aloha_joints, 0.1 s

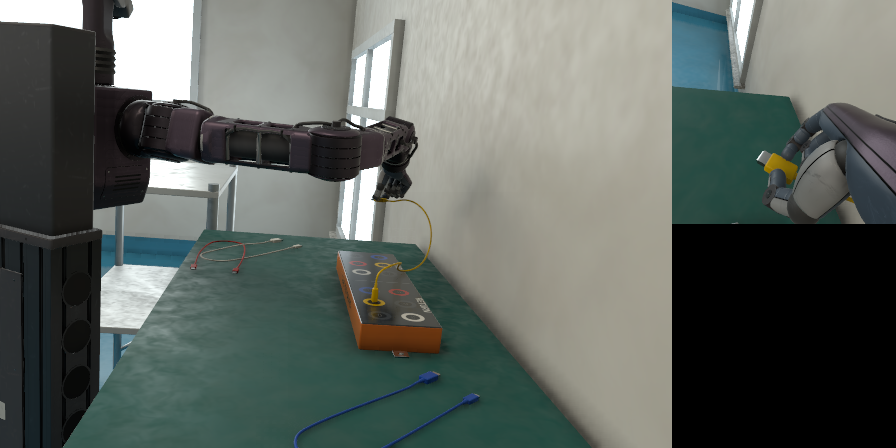R joints 76 85 -69 88 100 -57 13, 490 -427 161, 4 33 -94, 99 -11 0, 4, tips 16 28 91, 15 52 92, 6 38 53, -9 35 47, -18 35 42. Torso joints 587. Base. Camera -811 -905 376, 89 40 -20, 42 -90 9
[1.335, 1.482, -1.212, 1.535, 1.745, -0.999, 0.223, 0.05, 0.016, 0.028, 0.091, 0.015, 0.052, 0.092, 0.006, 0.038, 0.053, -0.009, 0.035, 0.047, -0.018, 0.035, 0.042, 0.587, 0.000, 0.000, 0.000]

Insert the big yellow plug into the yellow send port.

[1.351, 1.496, -1.193, 1.547, 1.728, -1.077, 0.055, 0.00, 0.019, 0.055, 0.070, 0.022, 0.024, 0.069, 0.006, 0.038, 0.053, -0.009, 0.036, 0.046, -0.018, 0.035, 0.042, 0.587, 0.000, 0.000, 0.000]
